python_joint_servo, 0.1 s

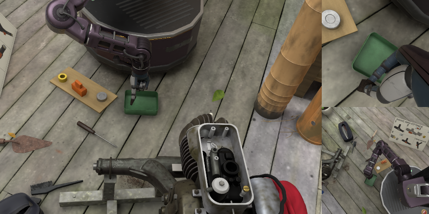R joints 25 66 -61 119 53 -73 -80, 328 -281 108, 40 -44 -80, -52 61 -60, 0, tips 13 31 104, 14 47 105, 6 38 53, -9 35 47, -18 35 43. Torso joints 16. Base. Camera 961 -812 1041, -44 47 -76, 63 77 11
arm.servo_j([0.442, 1.146, -1.068, 2.072, 0.932, -1.277, -1.388])
arm.gripper.move(0.000)
arm.move_thumb(0.013, 0.031, 0.104)
arm.move_index(0.014, 0.047, 0.105)
arm.move_middle(0.006, 0.038, 0.053)
arm.move_ring(-0.009, 0.035, 0.047)
arm.move_little(-0.018, 0.035, 0.043)
torso.move(0.016)
base.move(0.000, 0.000, 0.000)

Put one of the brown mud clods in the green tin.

arm.servo_j([0.378, 1.112, -1.092, 2.046, 0.949, -1.223, -1.352])
arm.move_thumb(0.015, 0.042, 0.100)
arm.move_index(0.015, 0.036, 0.101)
arm.move_middle(0.006, 0.038, 0.052)
arm.move_ring(-0.009, 0.034, 0.047)
